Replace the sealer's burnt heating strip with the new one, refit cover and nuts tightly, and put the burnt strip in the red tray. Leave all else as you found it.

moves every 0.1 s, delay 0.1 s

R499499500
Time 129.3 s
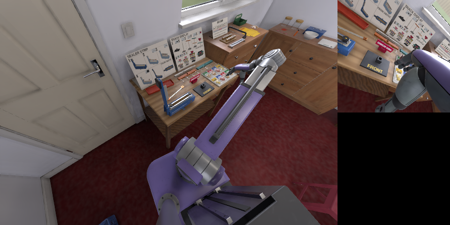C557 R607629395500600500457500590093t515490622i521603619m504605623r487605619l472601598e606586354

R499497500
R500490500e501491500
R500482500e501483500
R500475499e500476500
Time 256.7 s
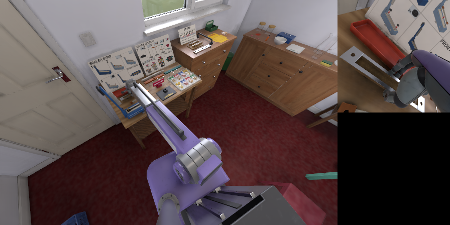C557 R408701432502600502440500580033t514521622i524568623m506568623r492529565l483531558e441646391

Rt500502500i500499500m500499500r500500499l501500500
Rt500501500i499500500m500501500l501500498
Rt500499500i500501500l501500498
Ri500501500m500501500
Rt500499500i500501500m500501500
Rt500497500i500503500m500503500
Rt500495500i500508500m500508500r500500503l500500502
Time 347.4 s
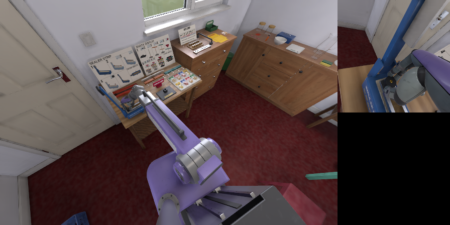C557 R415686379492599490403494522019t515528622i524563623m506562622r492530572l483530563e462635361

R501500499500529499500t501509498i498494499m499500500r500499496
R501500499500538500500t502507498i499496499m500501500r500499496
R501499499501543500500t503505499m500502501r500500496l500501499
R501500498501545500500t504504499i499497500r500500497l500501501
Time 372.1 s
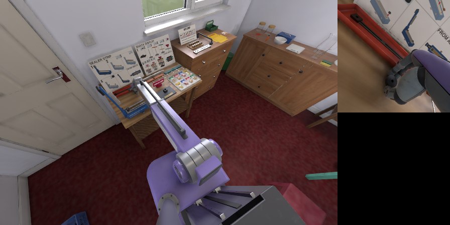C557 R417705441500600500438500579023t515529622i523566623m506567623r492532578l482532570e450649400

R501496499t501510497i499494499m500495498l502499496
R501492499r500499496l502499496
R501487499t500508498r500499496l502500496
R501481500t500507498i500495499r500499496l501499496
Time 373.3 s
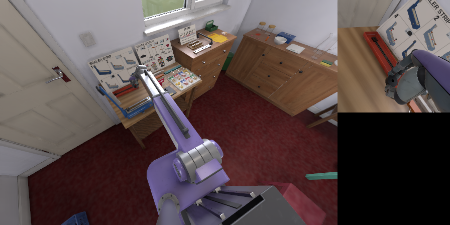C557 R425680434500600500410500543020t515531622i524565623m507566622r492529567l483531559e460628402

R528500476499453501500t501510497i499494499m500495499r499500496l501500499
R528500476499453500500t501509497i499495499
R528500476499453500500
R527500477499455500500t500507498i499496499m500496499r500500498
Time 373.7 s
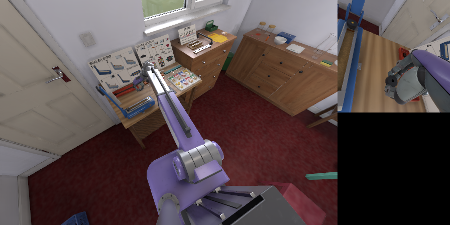C557 R437680423500600501404500471020t516531622i524565623m507566623r492529564l483530557e472628410

R525500479498459500500t500506498i499497499m500497498r500500499l500500501
R522500481498464499500t500505499m500498499l500500502
R520500483499468499500t500504499m500497499r499501501l501501503
R517501485499472499500t501507498i500496499m499496499
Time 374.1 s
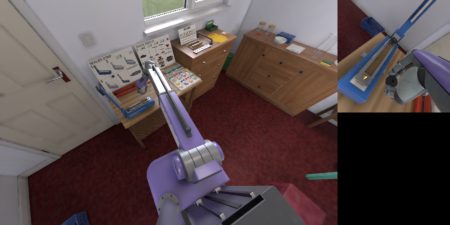C557 R445680416499600501427500431021t515530622i523565623m507567622r492529564l483530557e472628414

R515500488499476499500t501511497i500495499m499494498r500500499l501500501
R512500490499480499500t502512496
R509500492499485499500i499494499l501500499
R507500494499489500500r500500498
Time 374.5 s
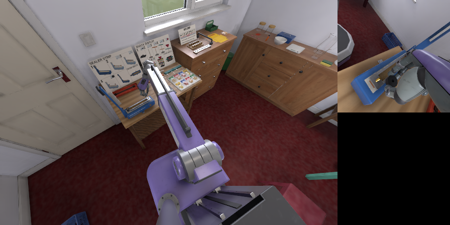C557 R450680411500600500453500412020t516531622i524565623m506566622r492529565l483531558e470628414

R504500496t500508497i499495499m500495498
R502500498500498500500t500506499i499496500m500496499
Rl501500501
Rm500497499
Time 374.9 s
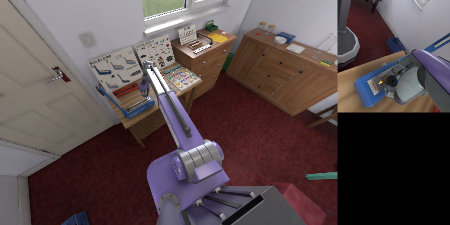C557 R451680410500600500459500409020t516530622i524565623m506566622r492529564l483531557e469628414

Rt500506498i500497499m500498499r499500500l501500502
R505500498t500504499i500499500m501499500r499500502l501500504
R510501495r499500503l500500505
R511502494t500503499r500500503l500500505
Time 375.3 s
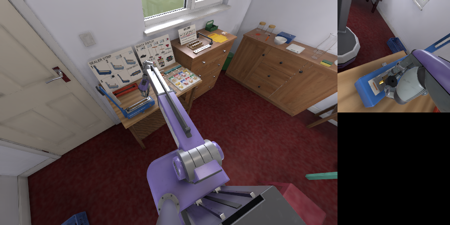C557 R452680410500600500459500409021t515530622i524565623m506566623r492529566l483531559e469628414

R507503496t500502499m500499499r500501503l500501505
R503503499i500500499r500501503l501501505
R501502500r500501503
R501502500r499500502l500501503
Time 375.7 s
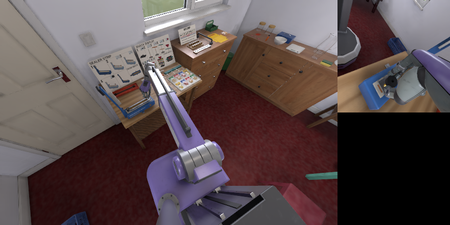C557 R454682409500600500459500409022t515529622i524565623m507567622r492530572l483531564e472630412

R501502499t500505499i499498499m500498499
R501504499r500499498l501500500
R500505499t501506499i499497499m500497500r500499497l501500498
R500506500t501507498i500496499m500496499r500499496l501500497
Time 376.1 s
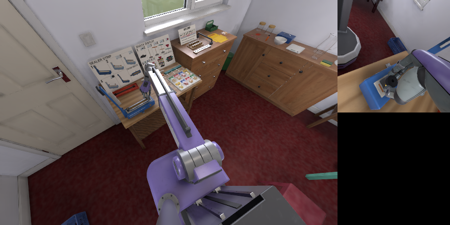C557 R454684409500600500459500409021t515530622i523565623m506567622r492530573l482531565e472631412

R501506500t501510497i500495499m500494499r500499496l501500496
R501504499t501509497r500499496l501500496
R501501499t501508498m499495499r500499496l501500496
Rr500500496
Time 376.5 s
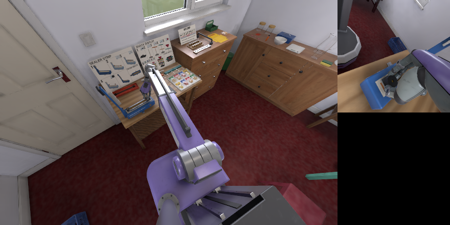C557 R454686409500600500459500409020t515530622i524564623m507566623r492529569l483531560e472633412

Rt501507498i499497499m500497498
Rm500497499l501500500
R501499499500501500500t501505499i499498500r500501499l501500502
R501499499500508500500t501506498r500501500
R501499500500517500500t501508498i500497500m500496499r500501499
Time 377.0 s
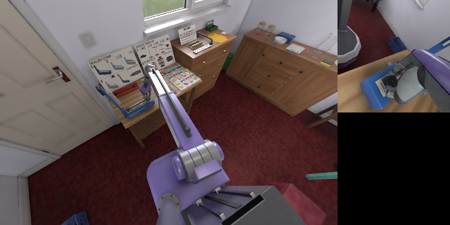C557 R454686409500600500458500409021t515530622i523565623m506566623r492529566l483531559e472633412

R501499500500534500500t501507498m500497499
R501499499500549500500t501505499r499500499
R501499499500558500500t500503499i499498499m500498499r499500500l500500503
R501499499501560500500r499500501
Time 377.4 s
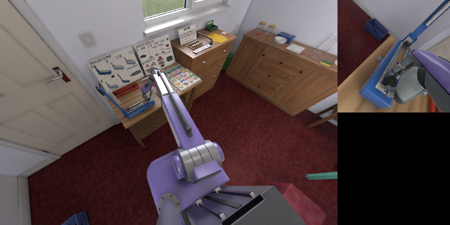C557 R454686409500600499418500443021t515530622i524565623m506566623r492529567l483531559e481633406

R500499499501560500500r500500502l500500504
R501499500501560501500t501505499i500497500m500497499r500500502
R501499500501560501500t501510497i499495499m500495498r500500499l501500501
R501499500502559500500t501513496i499493499m500493498r500500496l501500498
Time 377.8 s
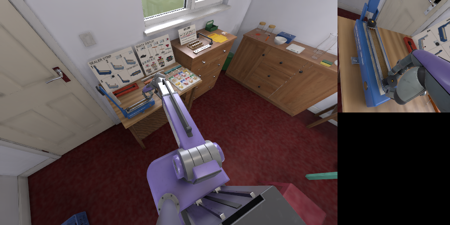C557 R454686409500600498406500533021t516530622i524565623m507566622r492529570l482531562e490633380

R501500500502558499500t501510497i499494499m499494498r500499496l501500497
R501499500502556500500t500508498i499495499m499495499r500499496l501500497
R501499500502554500500t500506498i499496499m499496499r500500496l501500498
R500499500501552499500t499505499m500497499l501500500
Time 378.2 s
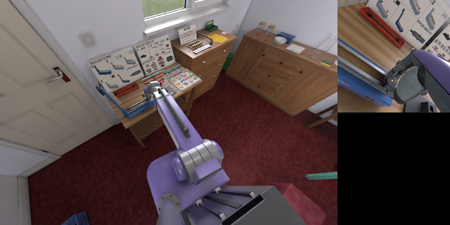C557 R454686409500600499449501586020t516530622i524565623m506566623r492529567l483531559e484632367

R501499501501553499500t499504499i499497499m500498499r500501499l501500502
R501499501501556499500t499503499r499501501l501500503
R502499501501559499500t499504499r499500502l501500504
R502499501501560499500t500507498m500497499
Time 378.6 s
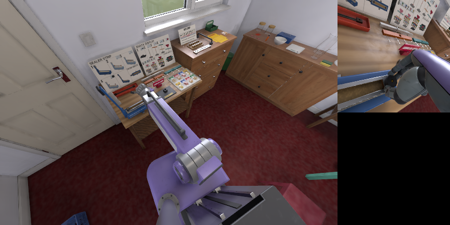C557 R454686409499600500523501597021t516529622i524565623m506566622r492530567l483531560e468632360

R502499501500560499500t500511497i499496499m500496499r500500499l501500501
R501500500500560499500t501513496i499495499m500496499r500500497l501500499
R501500500499560499500r500500496l501500498
R502499500499560500500r500500496l501500498
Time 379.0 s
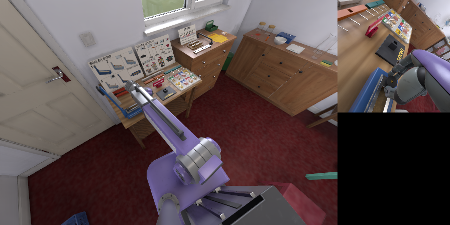C557 R454686409500600501588500548021t515529622i523564622m506565622r492529568l483530560e449633370

R502499500499552500500t501506499i500498500m500498500r500500499l500500499
R502499500499536499500t500499500i500501500m500499500r500500502l500500502
R502499500498521500500m500501500l500500502
Rt501499500i500501500
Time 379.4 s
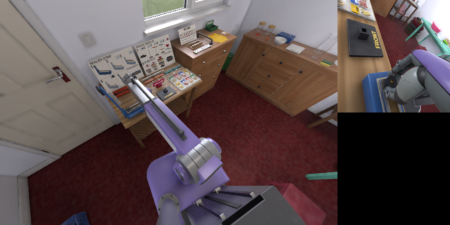C557 R454686409501600501599499487023t514527623i523564623m506565623r492529567l482530559e441633387

Rt501500500i500501500m500501500
Rt501499500i500502500m500502500
Rt501495500i500505500m500505500l500500501
R501500500500500500500t501495499i500505500r500500503l500500502
Rt501497499i500504500r500500505l501500505
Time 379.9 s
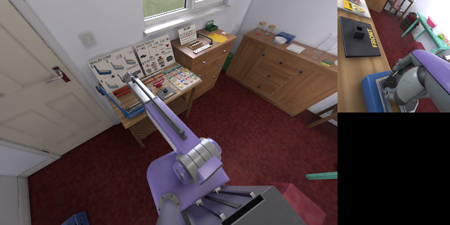C557 R454686409500600500599500483027t514525623i523567623m506568623r492529568l482530560e441633390

Ri500502500m500502500r500500505l500502508
R501499499500497500500t500501500i500502500r499502505
R501499499500490500500r499502505
R501499499500478501500r499501502
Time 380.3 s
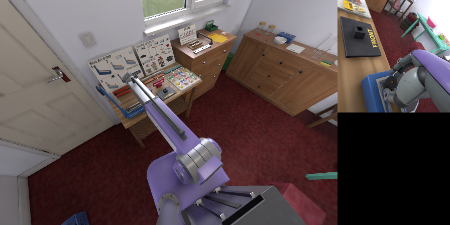C557 R454686409501600500599499484034t515522622i523571623m506572623r492529574l482531567e441634390

R501499499500461501500r500501502l500501502
R501499499500448500500
R501498499501441500500
R501498499501440500500l500500501
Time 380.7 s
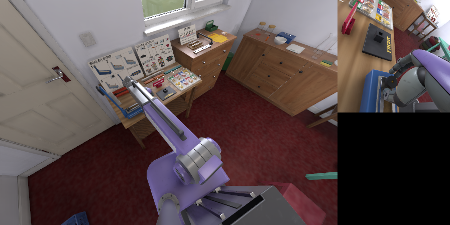C557 R454686409500600499595500532034t515523622i523572623m506572623r492531578l482533569e445633377

R501499499501440501500
R501499499501440501500
R502499499501440501500
R502499499501441501500
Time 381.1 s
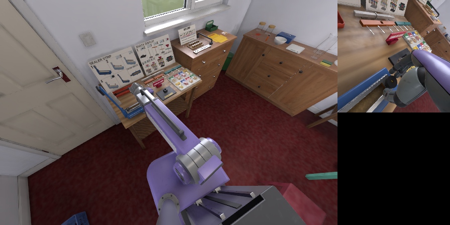C557 R454686409501600499530501596034t515523622i523572623m506572623r492532578l482532570e466633361

R502499499501444501500
R502498500501446502500
R502498501500447502500
R502498501500446502500
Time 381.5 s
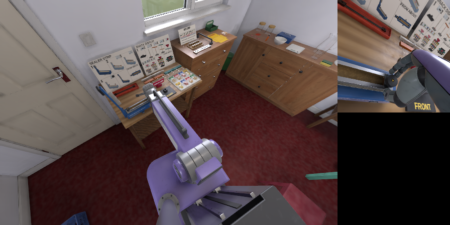C557 R454687408501600499462501593034t515523622i523572623m506572623r492532578l482532570e479633362

R501498501500444502500
R501498500500442502500
R501499501499440502500
R501499501499439501500
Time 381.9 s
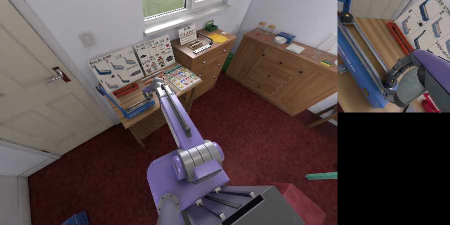C557 R454686409501600500408501540034t515523622i523572623m506572623r492532578l482532570e489633377

R501499501499440501500
R501499500499440501500t500501500i500501500
R501499500498440500500t500504500i500498500m500496500
R501498500498441500500t500505500i500497500
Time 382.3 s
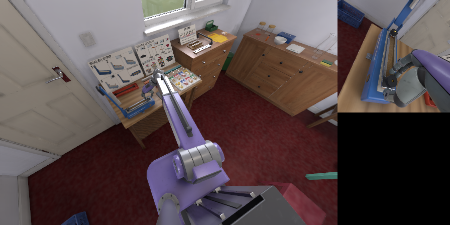C557 R454686409500600501409501458034t515523622i523572623m506572623r492532578l482532570e486633399

R501498501498453500500m500496500
R501498500499469500500t500504500i500497500m500496500
R500499499499490499500i500497500
R501499499499508499500i500497500
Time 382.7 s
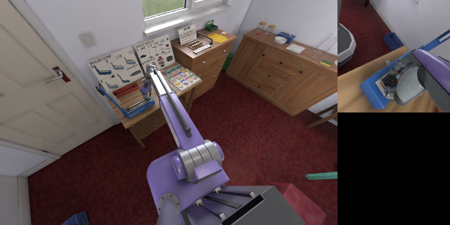C557 R454686409499600500454500411026t515528622i523569623m506567623r492532578l482532570e473633412

R501499500500529500500t500499500i500497500m500501500
R501499499500547500500t501508498i500499500m500496499r500499499l501500500
R501499499500557500500t502518494i499494499m500491497r500499496l501499497
R501499499500560501500t503524490i499491497m499487495l502499496
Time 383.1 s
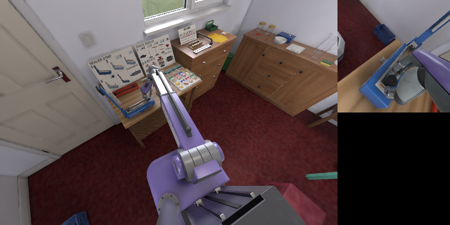C557 R454686409501600500427500431023t515529622i524566623m506567623r492531578l482532570e480633407

R501499499501560501500t502520492i499491498r500499496
R501499499501561500500t502519493m499488496r500499496l502500496
R500498499501560500500r500499496l501499496
R500498499501560500500t501516494m500490496r500499496
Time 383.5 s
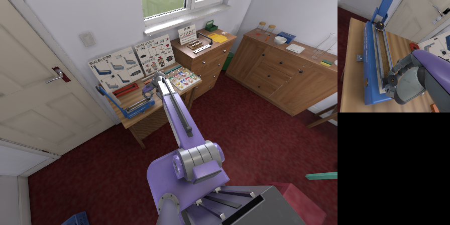C557 R454686409501600499402501519019t516532621i524566623m505565623r492530573l483531565e489633381

R501499500502558500500t501515495i499494498m501492497r500499496l501499496
R500499500502557500500t500512496i499496499m501493498r500499496l501500496
R500498500502555500500t500510497m501494498r500499496
R500498500502553500500m500494498r500499496l500500498
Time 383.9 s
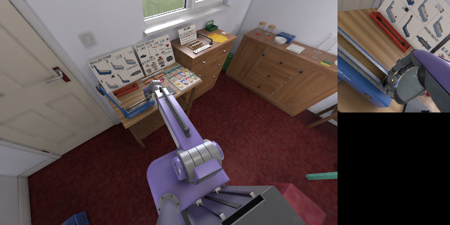C557 R454687409500600499438501578019t516531621i524566622m506565623r492529570l484530560e484633367

R500499501501553500500r500500496l500500498
R501499501501556499500t501510497
R501499501501559499500i499497499r500500497l500501499
R501499501501560499500t501510497r500500497
